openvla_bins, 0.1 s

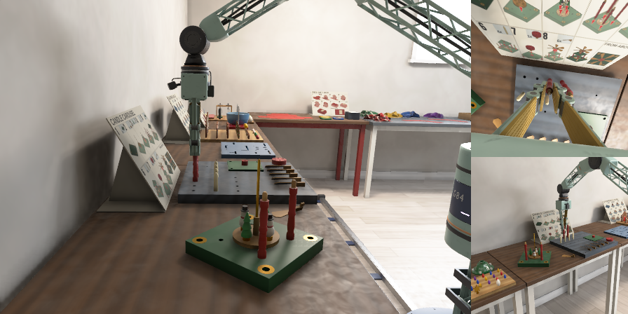R -135 -31 1158, -3 97 22, -6 -22 97, 17. Camera 381, 3 -97 -22

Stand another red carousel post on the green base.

128 126 128 128 128 128 13
